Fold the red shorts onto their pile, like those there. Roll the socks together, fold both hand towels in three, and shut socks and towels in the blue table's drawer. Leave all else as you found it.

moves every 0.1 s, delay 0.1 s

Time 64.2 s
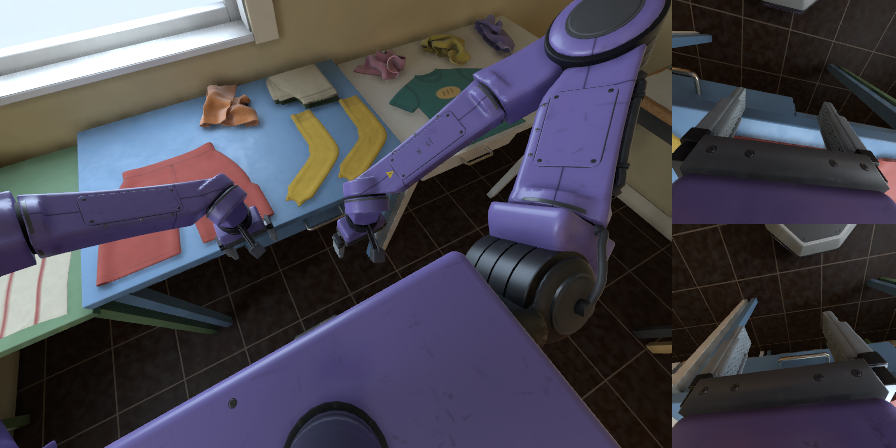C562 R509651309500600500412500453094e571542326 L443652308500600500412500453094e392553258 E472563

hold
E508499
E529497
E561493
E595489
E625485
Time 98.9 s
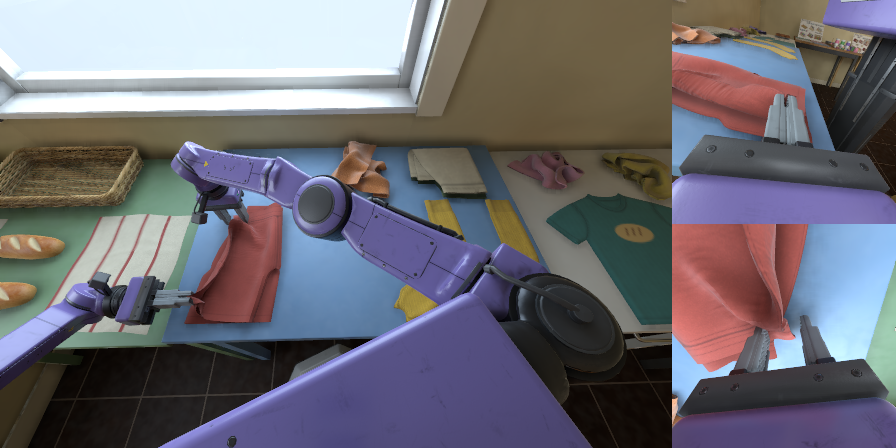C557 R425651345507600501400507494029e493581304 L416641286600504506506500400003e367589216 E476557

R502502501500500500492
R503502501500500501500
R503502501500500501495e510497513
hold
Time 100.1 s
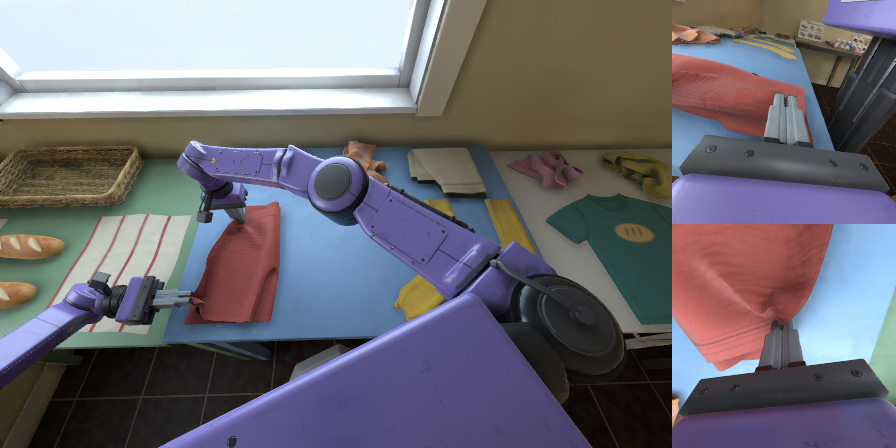C557 R428651346505600501400505494003e499578311 L416641287600504506506500400003e367589216 E476557

R502504501499500500500
hold
hold
hold
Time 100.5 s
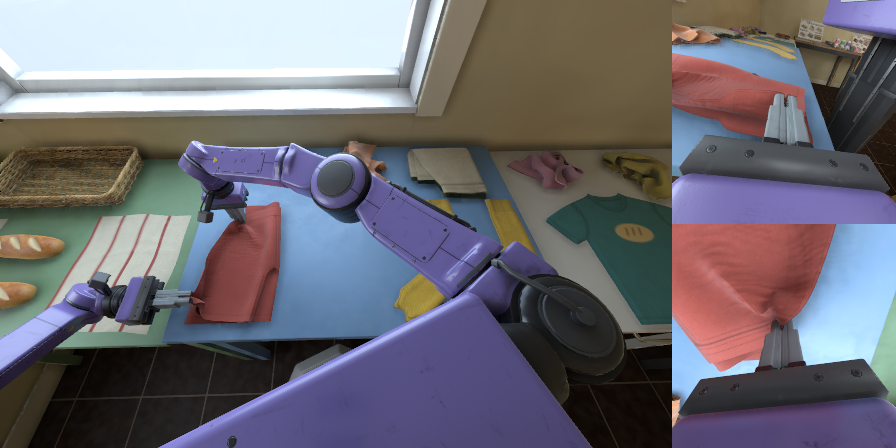C557 R428651346505600500400505494003e499578311 L416641287600504506506500400003e367589216 E476557

hold
R504501502 L503497501
R506498503 L507493501
R509494506 L512486502
R511489507 L516481502500500501500
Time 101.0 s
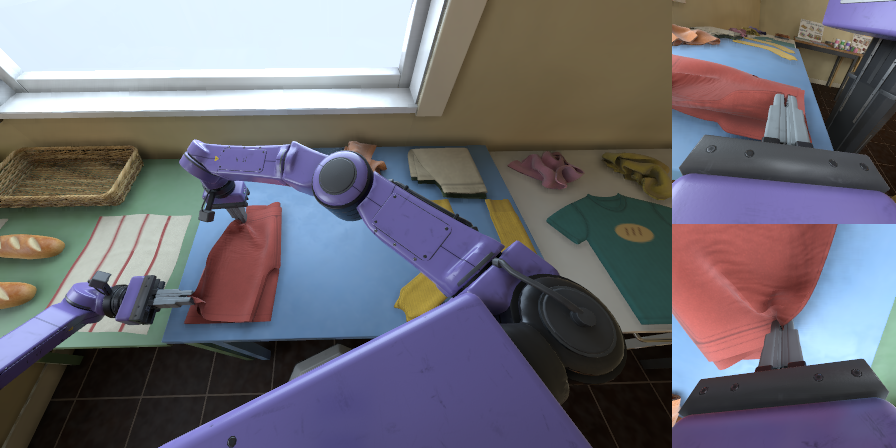C557 R429651346505600500400505494003e501576312 L418639286600504506506500400003e367588215 E476557

R514484508 L520477502
R515480508 L523474502500500502500
R517479508 L524473502
R517479508 L525472502500500502500
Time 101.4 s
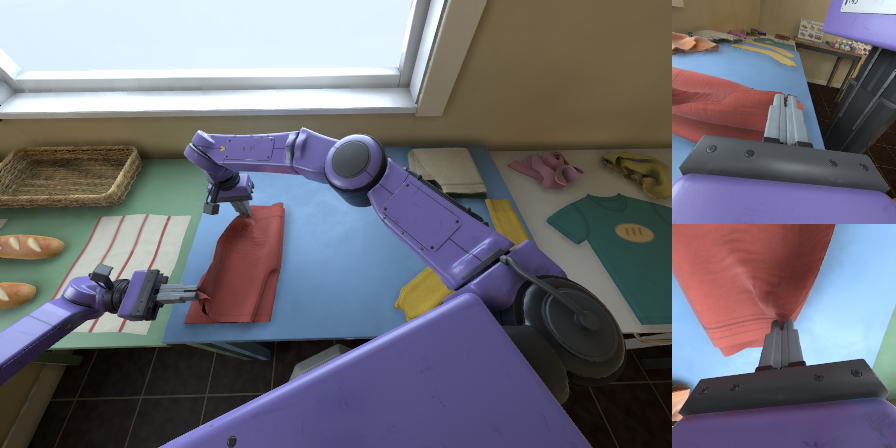C557 R434645349505600500400505494003e506571317 L425631287600506506506500400003e366585212 E476557

R518479507 L525472502
R518479507 L525472502500500502500
R519479506 L525472502500500502500
R519480505 L525472502500500502500
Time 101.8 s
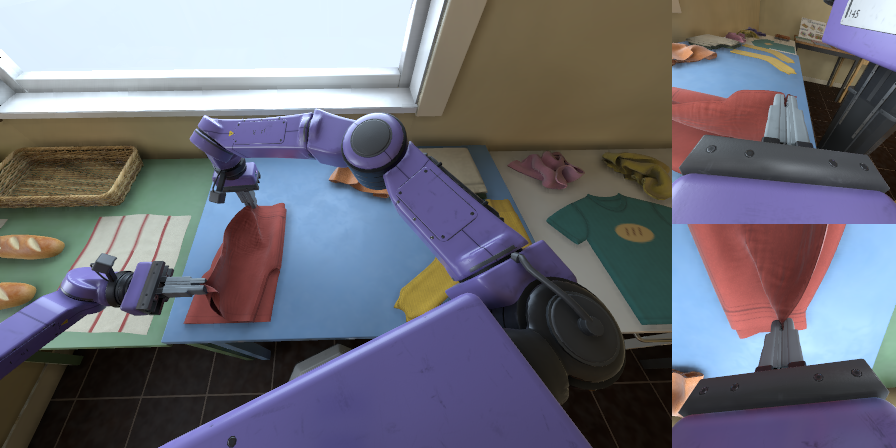C557 R439639351505600500400505494003e513566321 L433623288599508506506500400003e366582210 E476557

R519478504 L525471501500500502500
R519478504 L525469501500501503500
R519476504 L525467501500500503500
R519476503 L525466502500500503500
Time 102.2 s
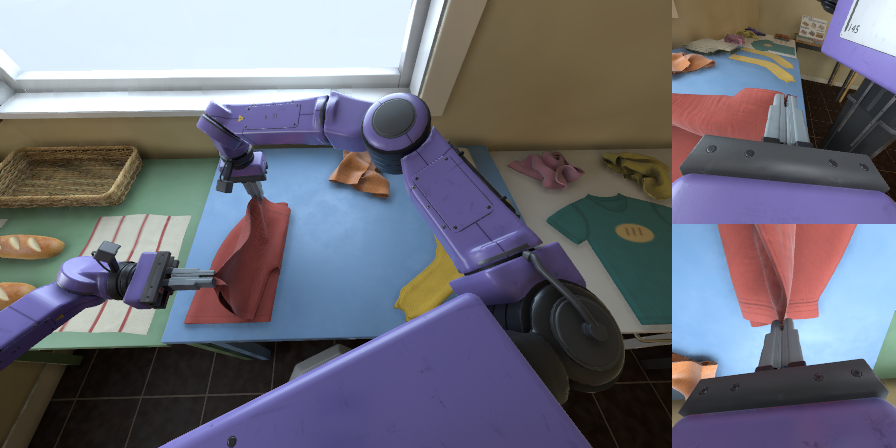C557 R444633352505600500400505494003e518562323 L440614288599511506506500400003e365580209 E476557

R520476503 L526467502500500503500
R520478502 L526469502500500503500
R521482503 L526472501500500503500
R521487502 L527477501500500503500
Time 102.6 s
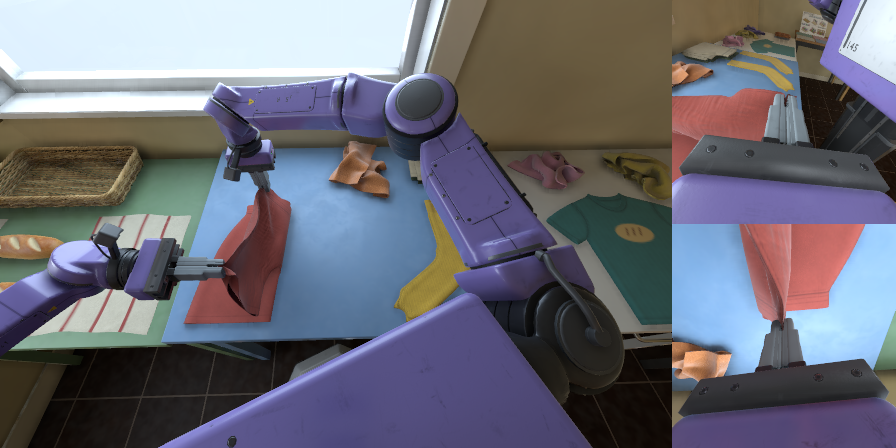C557 R451625353505600500400505494003e525556325 L448604289599514506506500400003e365577209 E476557

R522493502 L528484501
R522499501 L530492501500500502500
R522505501 L529500502
R520510501 L529506502
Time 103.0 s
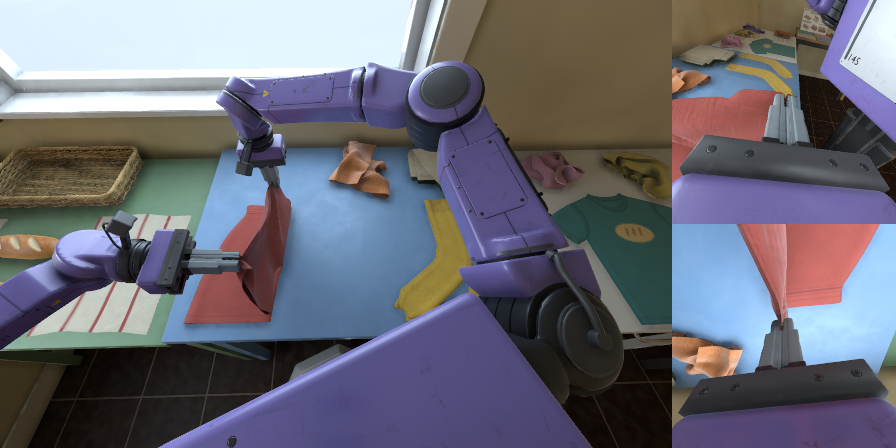C557 R458623354505600500400505494003e534553327 L458599289598517506506500400003e365576213 E476557

R517511501 L524509502
R513511501 L519509501
R506509501 L509509500
R500507500500500499500 L501509499
